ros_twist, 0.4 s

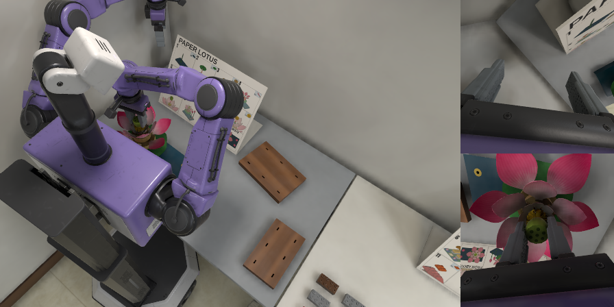R 277 111 206, 1 0 -100, -21 98 0, 31. L 620 276 258, -1 0 -100, -80 -59 0, 94. Base. Camera -150 -451 1085, 48 23 -85, 53 -85 7

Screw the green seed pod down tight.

right_twist: {linear: {x: 0.000, y: 0.000, z: 0.000}, angular: {x: 0.00, y: 0.00, z: -0.32}}
right_gripper: {position: 0.026}
left_twist: {linear: {x: 0.000, y: 0.000, z: 0.000}, angular: {x: 0.00, y: 0.00, z: 0.00}}
left_gripper: {position: 0.094}
cmd_vel: {linear: {x: 0.000, y: 0.000}, angular: {z: 0.000}}
